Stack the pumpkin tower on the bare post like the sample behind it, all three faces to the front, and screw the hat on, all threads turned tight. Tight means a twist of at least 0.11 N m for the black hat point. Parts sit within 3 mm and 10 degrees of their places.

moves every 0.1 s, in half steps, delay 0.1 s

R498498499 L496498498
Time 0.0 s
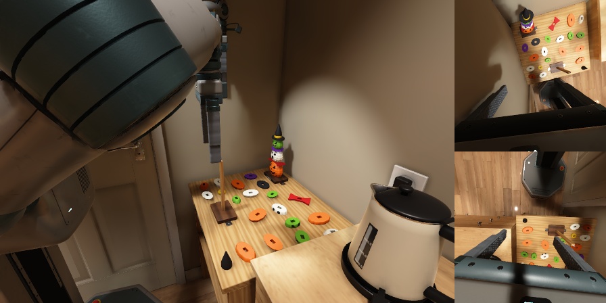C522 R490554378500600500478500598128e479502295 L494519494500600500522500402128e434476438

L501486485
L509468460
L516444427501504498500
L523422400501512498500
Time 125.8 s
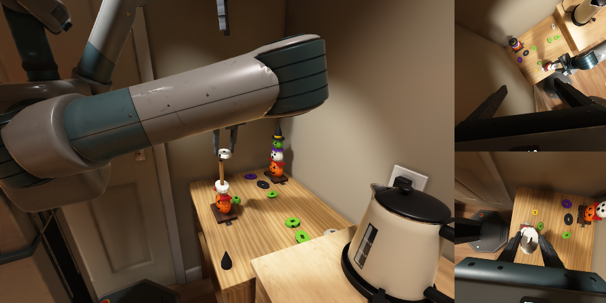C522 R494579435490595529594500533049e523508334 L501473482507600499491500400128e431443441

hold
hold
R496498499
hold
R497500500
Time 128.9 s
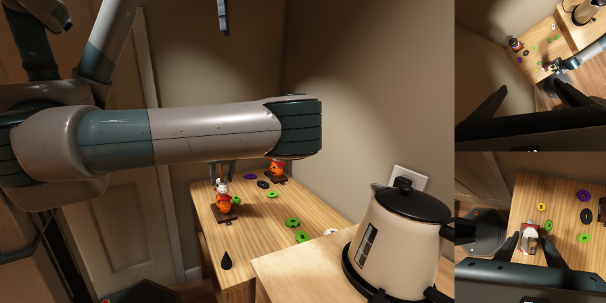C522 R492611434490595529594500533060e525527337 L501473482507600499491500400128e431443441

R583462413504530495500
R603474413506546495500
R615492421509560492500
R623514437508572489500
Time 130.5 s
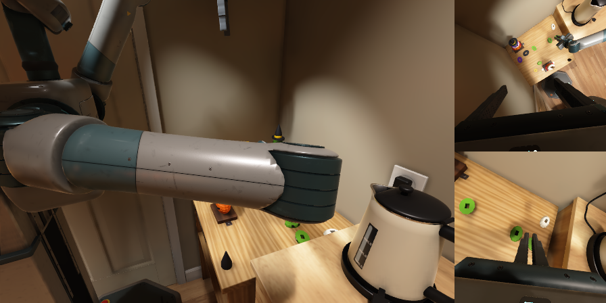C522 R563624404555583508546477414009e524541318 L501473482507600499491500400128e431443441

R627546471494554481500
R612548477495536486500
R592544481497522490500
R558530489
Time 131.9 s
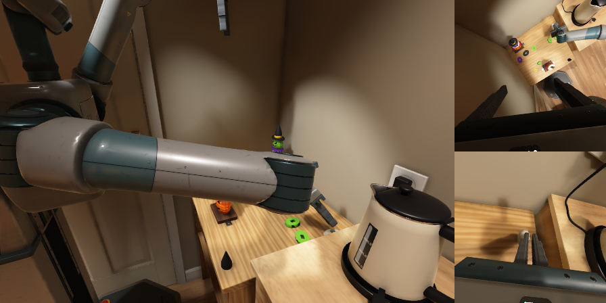C522 R592635398564575483509471405009e524552334 L501473482507600499491500400128e431443441

R523534492500502500500
R514528495
R506522499
R499514504503500500500
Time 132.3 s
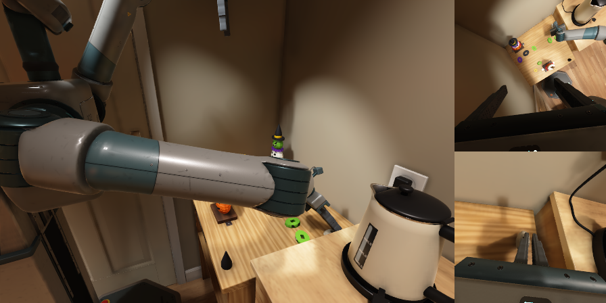C522 R596641397563575483508471405009e523555336 L501473482507600499491500400128e431443441

R497506508504500501500
R498502506
R496504502506500499500
R497506498510500500500
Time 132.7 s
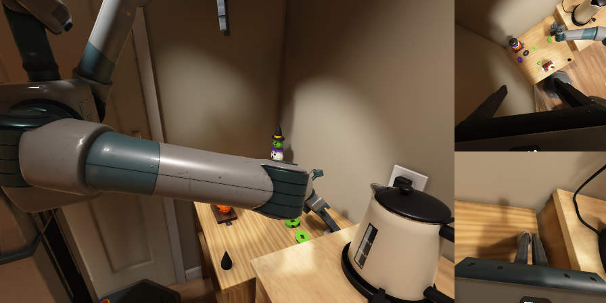C522 R596643398563576484508473404009e522557337 L501473482507600499491500400128e431443441

R498506493514500501500
R496508495516500502500
R494512495514500501500
hold
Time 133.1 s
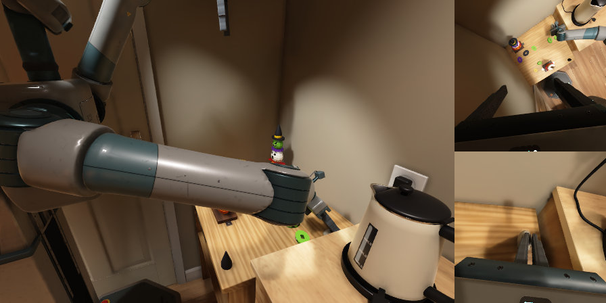C522 R596644397563577488508479403009e522557333 L501473482507600499491500400128e431443441

R494510498506500502500
R496508499
hold
hold
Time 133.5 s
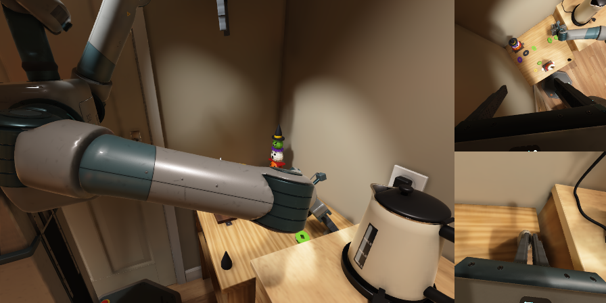C522 R596644397563577492508483402010e522558330 L501473482507600499491500400128e431443441

hold
R488484513e503488512
R474462531e506476519
R454440561
R438428586499500502500
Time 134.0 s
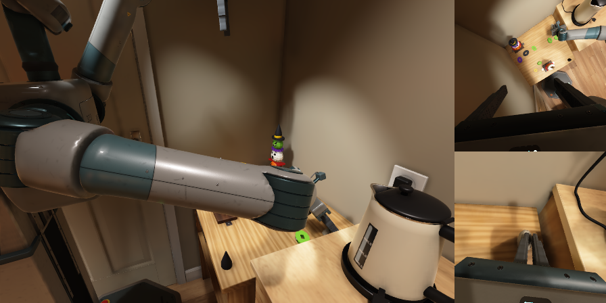C522 R594643398562578492508483402010e523557331 L501473482507600499491500400128e431443441

R425432606
R416440617499498504500
R416446622499496504500e494480594
R412452624500494507500e491482598
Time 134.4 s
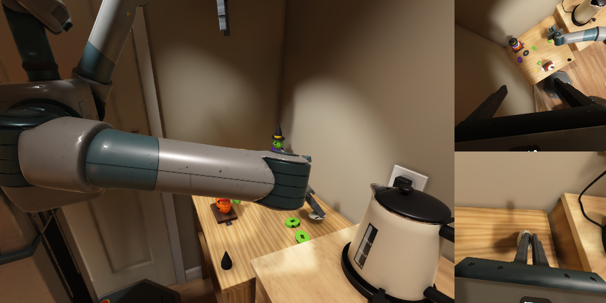C522 R584633413561578492509483402010e523552340 L501473482507600499491500400128e431443441

R410456625498492506500e486482602
R409458624499490504500e483484602
R404462623499490504500
R400468620499490504500
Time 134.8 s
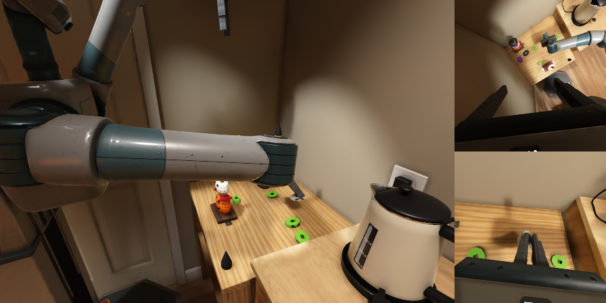C522 R571626432559580494513483402010e522549355 L501473482507600499491500400128e431443441

R395472616500490503500
R390478612500488500500
R382484604501488498500
R375492596501488498500
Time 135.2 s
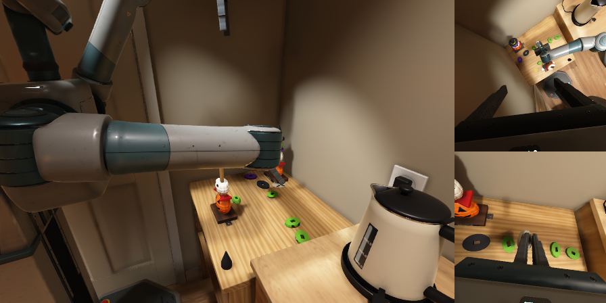C522 R556622451558581497519483403010e518548370 L501473483507600499491500400128e431443441

R367502583502488497500
R361512571501488496500
R356524554502488494500
R353534539502488494500e458532559
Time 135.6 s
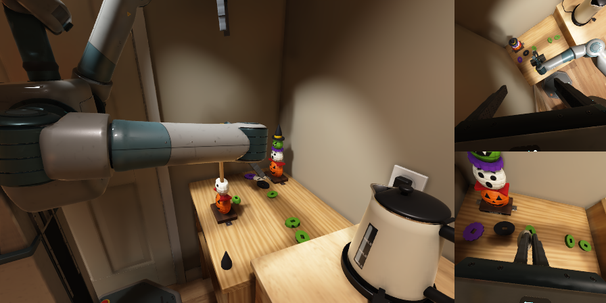C522 R536622465559580502525483405010e512550382 L501473483507600499491500400128e431443441

R351542525502490494500e457536553
R354550515501490496500
R359554504501492498500
R372552496501494498500
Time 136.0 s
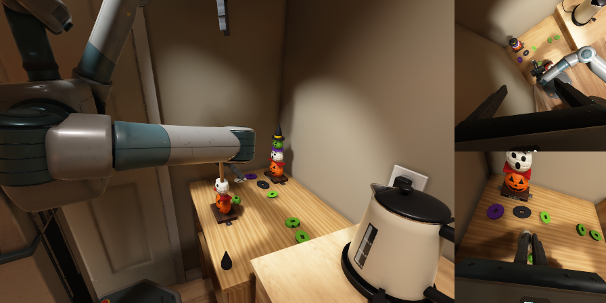C522 R513628470562578506530483406010e505555391 L501473483507600499491500400128e431443441

R394548490
R420540487
R448526489
hold
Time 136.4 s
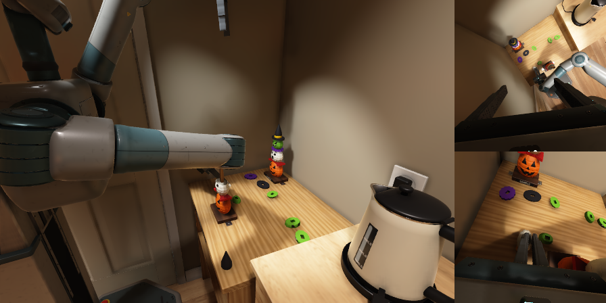C522 R495636470562578508532484407010e499562396 L501473483507600499491500400128e431443441

hold
hold
hold
hold
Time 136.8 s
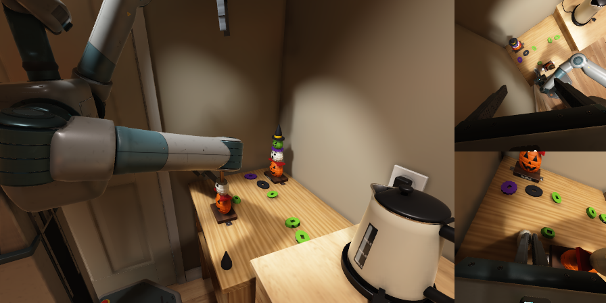C522 R492638469562578508532484407010e498564397 L501473483507600499491500400128e431443441

R498498499
R500498497
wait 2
R501508496
R500518493
R500524493
R499522494
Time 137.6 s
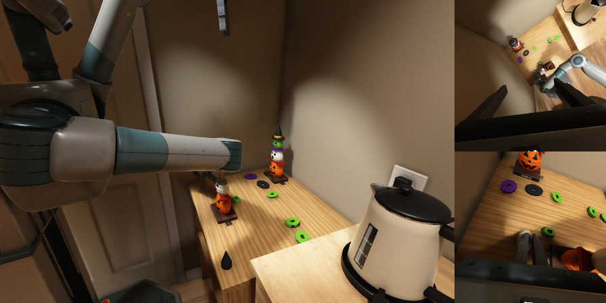C522 R492639468562578508532484407010e498565396 L501473483507600499491500400128e431443441

hold
R498506499500500500505
hold
R498502499503498500500
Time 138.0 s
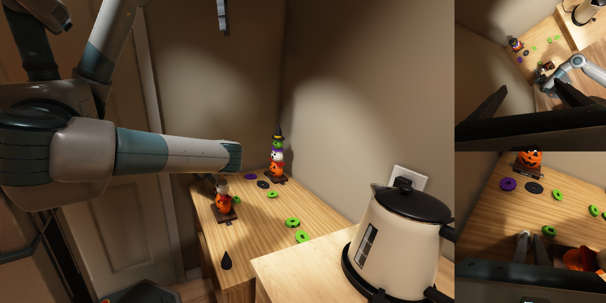C522 R492642468562578508532484407015e497566396 L501473483507600499491500400128e431443441

R500504497512498504500
R500504497521500506500
R501498496520500507500
R501490496
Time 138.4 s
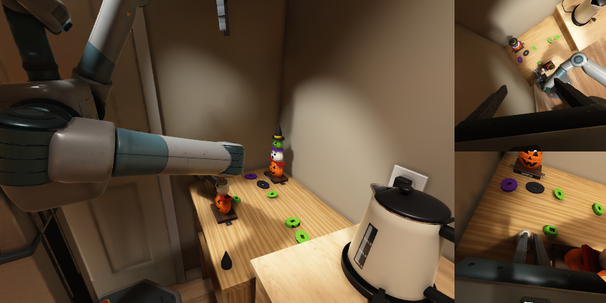C522 R492642468561578513533490406015e499567394 L501473483507600499491500400128e431443441

R502478497506500502500
R498470499
R498474499
hold
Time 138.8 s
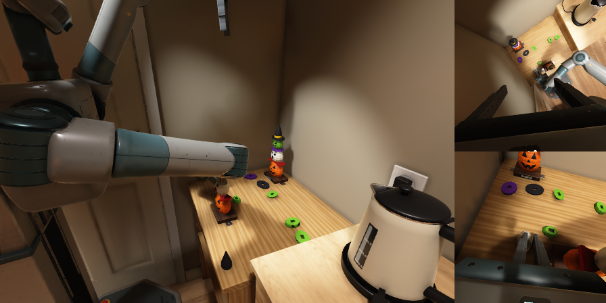C522 R493639468560579516533494406015e501567391 L501473483507600499491500400128e431443441

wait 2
R498498499
hold
R497494500
R488472506e501470516
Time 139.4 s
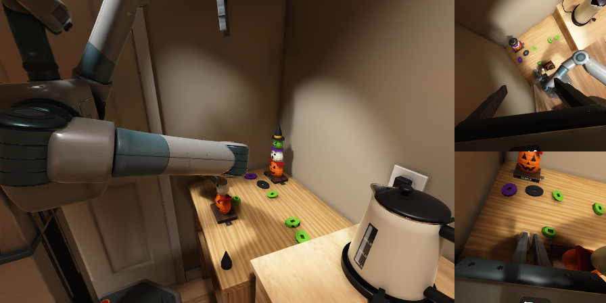C522 R492638468560579516533494406015e501566391 L501473483507600499491500400128e431443441

R478442513500498503500e504434528
R477408518498486509500e518410516
R481392518494470515540e536400489
R492410514488446523540e555412451
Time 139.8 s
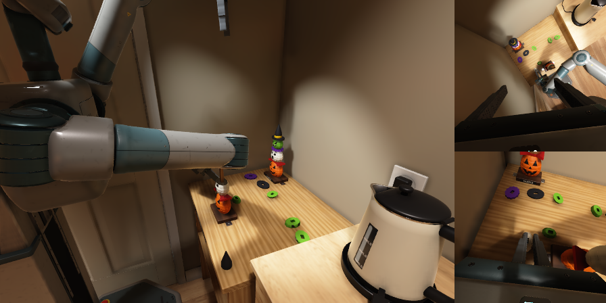C522 R490632470558579517535495406015e502558394 L501473483507600499491500400128e431443441

R497444510483426530540e560426430
R502486504479412532523
R503516500476406532500
R504536498473404530500
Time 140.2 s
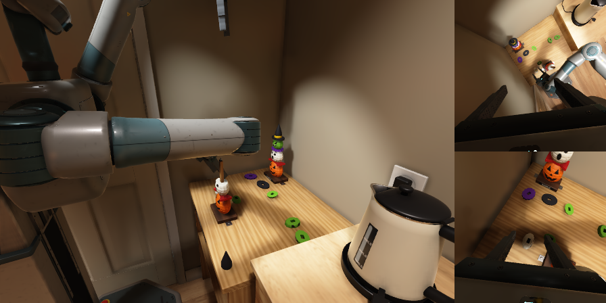C522 R489621472539588526564494424078e510546386 L501473483507600499491500400128e431443441

R504544498468402526500
R503546500464402521500
R501546498464400515500
R500548497463402509500
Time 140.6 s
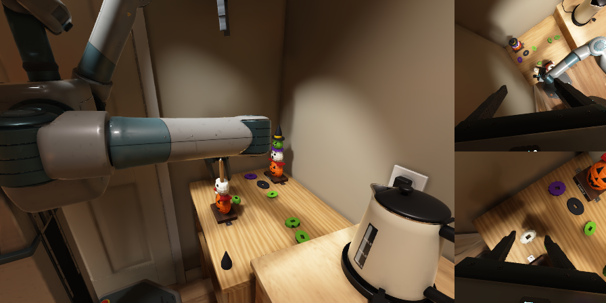C522 R490628471512596523594496467078e514544379 L501473483507600499491500400128e431443441

R499550494464404505500
R495552494469418501500
R492550491476436499500
R492538491484460498500
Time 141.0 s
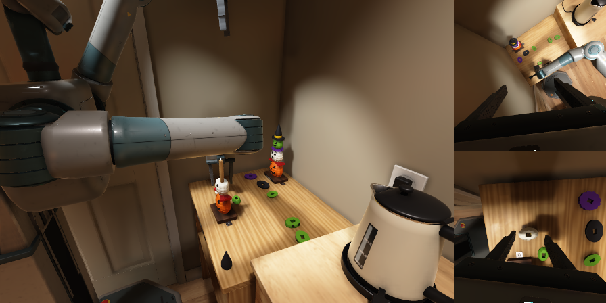C522 R491636471500600507598499517078e510546387 L501473483507600499491500400128e431443441

hold
hold
hold
R498498499500498500500
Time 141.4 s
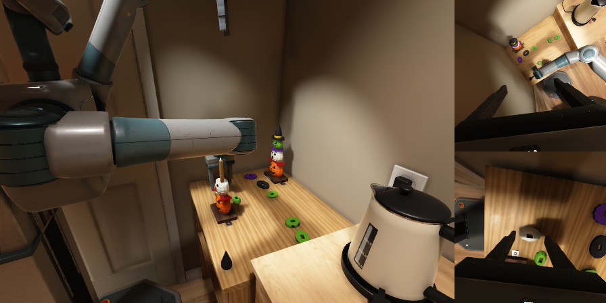C522 R490641470500600500594500534078e507548391 L501473483507600499491500400128e431443441

R498498499
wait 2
R500508497
R500518497
R500526497500502500500
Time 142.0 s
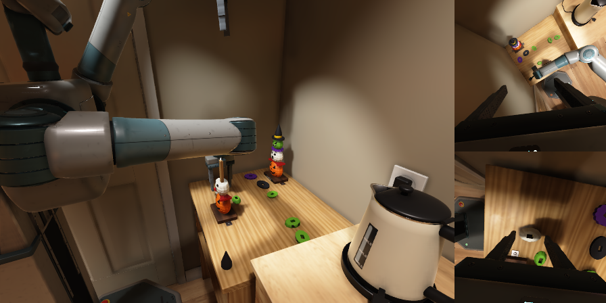C522 R490641470500600500594500535078e507548391 L501473483507600499491500400128e431443441

R498526499
R498520499
R497514498
R498508499
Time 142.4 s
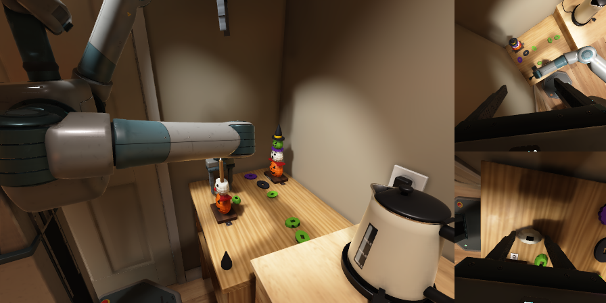C522 R490646470500600499594500534078e506551391 L501473483507600499491500400128e431443441

hold
R498500499
hold
R498498499501500498480
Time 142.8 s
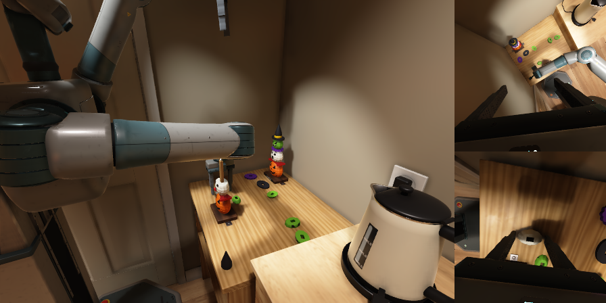C522 R490646470500600500594500534078e506552391 L501473483507600499491500400128e431443441

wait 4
R500498497500500500504
hold
hold
hold
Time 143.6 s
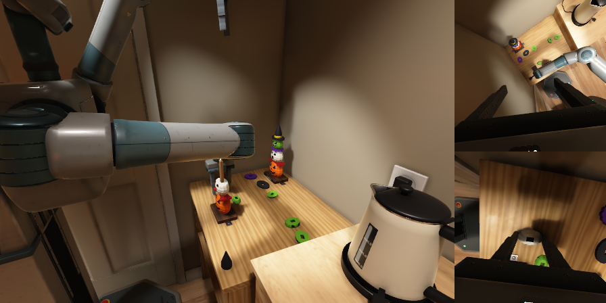C522 R490647470500600500594500534065e506552391 L501473483507600499491500400128e431443441

hold
R500468497502504501500
R498436496502510501500
R502396491504528501500
R499376484504546501500
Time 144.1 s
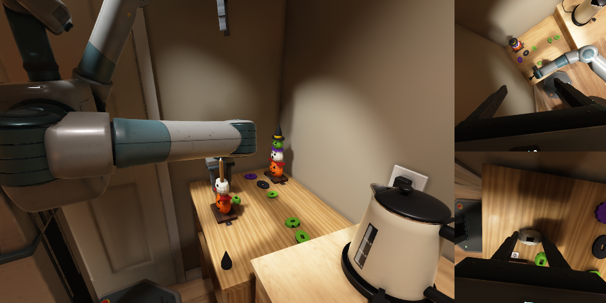C522 R490641470500600501595500531065e507549390 L501473483507600499491500400128e431443441

R504364478504566501500
R505364474504578501500
R507366468504586501500
R507368465504588501500
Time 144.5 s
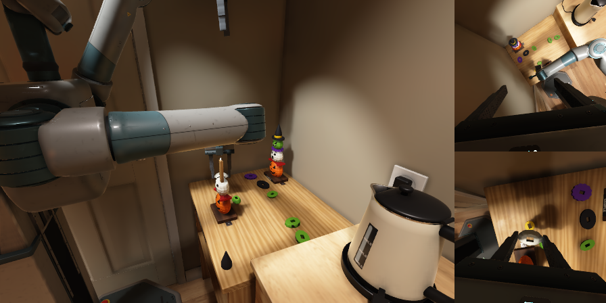C522 R491621467501600504600499497065e511538385 L501473483507600499491500400128e431443441

R509370459503590500500e520414457
R508372456502590501500e515412461
R510374450499590502500
R509378444498590503500
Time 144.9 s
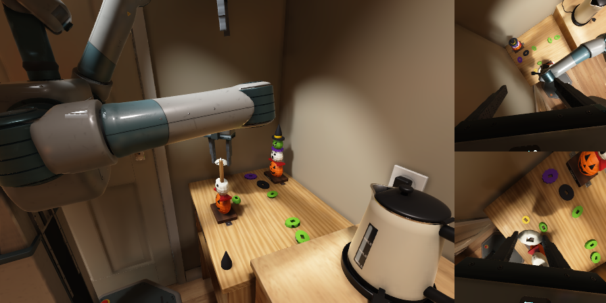C522 R492601461503600505587500451065e515524378 L501473483507600499491500400128e431443441

R509386432495590504500
R507398418494588505500
R502426398495576506500
R497456388496562505500
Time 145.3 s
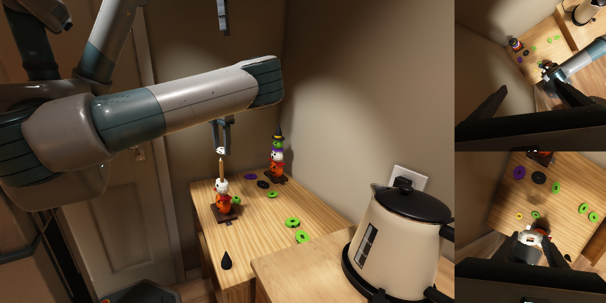C522 R494584450502600502555500417065e517512370 L501473483507600499491500400128e431443441

R492486394498542503500
R489504412498526503500
R491508443
R493506470
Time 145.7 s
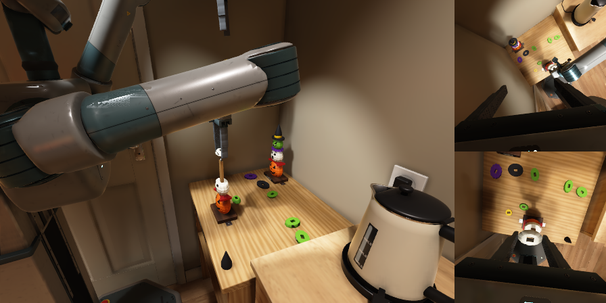C522 R493581435501600501534500406065e520507356 L501473482507600499491500400128e431443441

hold
hold
hold
hold
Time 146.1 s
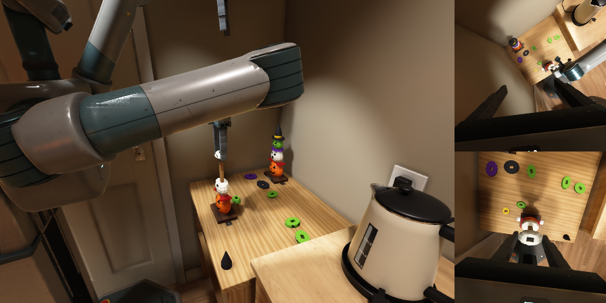C522 R493582432500600500533500406065e521508353 L501473483507600499491500400128e431443441

R498508499
R500518500500502500500
R500526500
R499526502
R497524500
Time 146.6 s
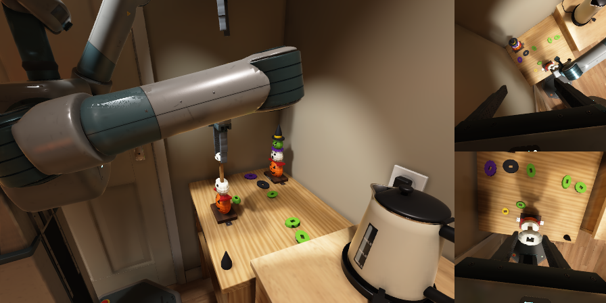C522 R493585432500600500532500405065e521509353 L501473483507600499491500400128e431443441

R497524500
R498530499
R498542499
R498564499
